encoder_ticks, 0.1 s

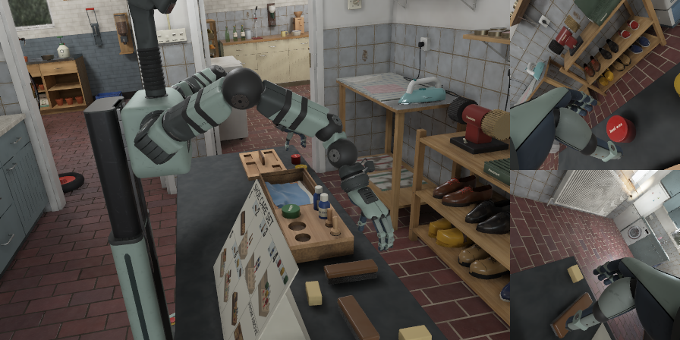R joints 128 28 12 80 52 -7 19, 563 -468 199, 0 0 -100, 40 -92 0, 76, tips 13 -5 105, 18 84 105, 3 84 105, -11 84 102. L joints 112 60 31 78 22 4 -53, 557 494 80, 0 0 -100, -97 -26 0, 72, tips 12 3 104, 18 -82 106, 3 -82 106, -11 -82 103. Torso joints 769. Base. Camera 251 -1259 728, 6 92 -39, 99 -10 -8
3509,2371,2187,2955,2637,1970,2259,76,13,-5,105,18,84,105,3,84,105,-11,84,102,3320,2731,2395,2932,2295,2088,1450,72,12,3,104,18,-82,106,3,-82,106,-11,-82,103,769,0,0,2048

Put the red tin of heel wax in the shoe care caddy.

3509,2371,2187,2955,2637,1970,2259,76,13,-5,105,18,84,105,3,84,105,-11,84,102,3281,2720,2397,2917,2264,2093,1459,72,13,3,104,18,-82,106,3,-82,106,-11,-82,103,769,0,0,2048
